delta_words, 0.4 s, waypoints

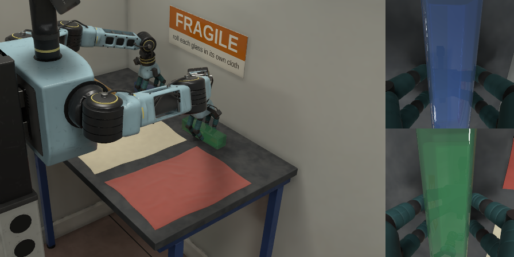R 81 869 1486, 14 98 13, -71 19 -67, 41, tips 19 -28 130, 19 29 131, -19 29 131, -19 -28 131. L -124 870 1779, 10 99 9, 75 -14 65, 42, tips 19 28 131, 19 -30 131, -19 -30 131, -19 29 131. Base. Camera 896, 2 50 87, 100 -5 0

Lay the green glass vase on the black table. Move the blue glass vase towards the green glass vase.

R up 6 tipaway 0 close 15t500519494i500470489m500470489r500528489 L up 9 close 16t500478493i500533487m500532489r500471489 B500500500
